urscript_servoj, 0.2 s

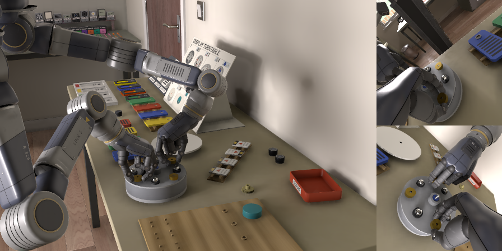R joints 48 32 -101 121 5 -86 49, 374 -38 66, -1 1 -100, 96 27 0, 16, tips 14 30 124, 24 61 125, 6 61 125, -10 41 57, -22 42 51. L joints 4 74 -87 41 104 -105 -132, 475 46 65, 0 -1 -100, 99 16 -1, 16, tips 14 -31 124, 24 -63 125, 6 -61 125, -10 -42 56, -22 -41 51. Torso joints 587. Base. Camera 344 -1062 596, 15 92 -36, 99 -17 -2
servoj([0.8353, 0.5576, -1.7649, 2.1064, 0.0911, -1.4996, 0.8500]) # right
rq_move(212) # right
set_thumb([0.014, 0.030, 0.124]) # right
set_index([0.024, 0.061, 0.125]) # right
set_middle([0.006, 0.061, 0.125]) # right
set_ring([-0.010, 0.041, 0.057]) # right
set_little([-0.022, 0.042, 0.051]) # right
servoj([0.0682, 1.2840, -1.5120, 0.7168, 1.8187, -1.8325, -2.3003]) # left
rq_move(212) # left
set_thumb([0.014, -0.031, 0.124]) # left
set_index([0.024, -0.063, 0.125]) # left
set_middle([0.006, -0.061, 0.125]) # left
set_ring([-0.010, -0.042, 0.056]) # left
set_little([-0.022, -0.041, 0.051]) # left
set_torso([0.587])
set_base([0.000, 0.000, 0.0000])

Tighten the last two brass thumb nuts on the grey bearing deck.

servoj([0.6394, 0.4452, -1.6375, 2.0653, -0.1290, -1.7165, 1.0658]) # right
rq_move(253) # right
set_thumb([0.017, 0.043, 0.120]) # right
set_index([0.023, 0.055, 0.123]) # right
set_middle([0.006, 0.057, 0.123]) # right
set_ring([-0.010, 0.042, 0.056]) # right
servoj([-0.0216, 1.3155, -1.5782, 0.6692, 1.7674, -1.9085, -2.5445]) # left
rq_move(252) # left
set_thumb([0.017, -0.047, 0.119]) # left
set_index([0.022, -0.056, 0.123]) # left
set_middle([0.006, -0.056, 0.122]) # left
set_ring([-0.010, -0.043, 0.056]) # left
set_little([-0.022, -0.042, 0.051]) # left
